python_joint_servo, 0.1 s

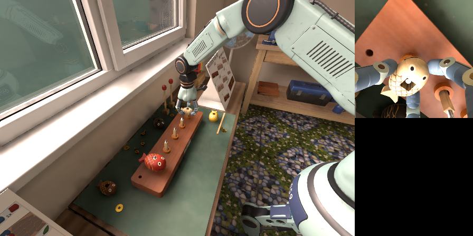R joints 25 47 78 0 47 -128, 512 -267 101, -3 -6 -100, -24 97 -5, 40, tips 0 -31 146, 24 12 146, -23 12 146. Torso joints 254. Base. Camera 291 363 592, 32 -71 -63, -92 -40 -1
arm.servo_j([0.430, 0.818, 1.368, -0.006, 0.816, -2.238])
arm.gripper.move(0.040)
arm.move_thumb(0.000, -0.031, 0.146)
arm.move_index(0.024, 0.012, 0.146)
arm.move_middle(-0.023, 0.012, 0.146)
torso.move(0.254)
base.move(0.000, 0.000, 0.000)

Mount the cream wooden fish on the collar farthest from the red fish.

arm.servo_j([0.431, 0.821, 1.369, -0.006, 0.812, -2.240])
arm.gripper.move(0.024)
arm.move_thumb(0.000, -0.018, 0.141)
arm.move_index(0.018, 0.005, 0.144)
arm.move_middle(-0.015, 0.002, 0.142)
